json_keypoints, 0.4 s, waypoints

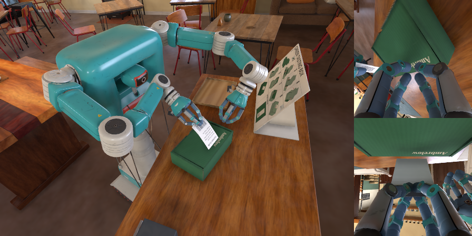R 455 -6 171, 83 4 -56, 37 71 60, 0, tips 0 -7 123, 7 0 123, 0 6 125, -6 0 124. L 519 97 141, -23 -54 -81, -13 84 -52, 13, tips 0 13 123, 13 0 123, 0 -13 123, -13 0 123. Base. Camera 768 -484 719, -49 56 -67, 79 60 -8
{"right": {"points": [355.5, -10.7, 238.3, 450.9, -13.7, 164.8, 458.5, 0.7, 176.9], "thumb": [0.0, -7.4, 122.9], "index": [6.7, 0.0, 123.1], "middle": [0.0, 6.3, 124.8], "ring": [-6.3, 0.0, 124.2]}, "left": {"points": [545.8, 161.0, 239.0, 516.4, 110.6, 132.9, 520.8, 83.0, 149.8], "thumb": [0.0, 13.1, 123.1], "index": [13.0, 0.0, 123.2], "middle": [0.0, -13.0, 123.2], "ring": [-12.9, 0.0, 123.3]}, "base": [0.0, 0.0, 0.000]}

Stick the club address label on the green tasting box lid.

{"right": {"points": [334.6, -10.6, 188.8, 430.0, -13.4, 115.4, 437.5, 0.8, 127.4], "thumb": [0.0, -0.3, 118.9], "index": [-6.2, 0.0, 115.2], "middle": [0.0, -9.8, 115.7], "ring": [8.8, 0.0, 115.1]}, "left": {"points": [545.8, 158.7, 237.4, 516.0, 108.3, 131.4, 520.6, 80.8, 148.2], "thumb": [0.0, 13.3, 122.3], "index": [13.0, 0.0, 123.3], "ring": [-13.2, 0.0, 123.5]}, "base": [-0.5, 0.0, 0.001]}
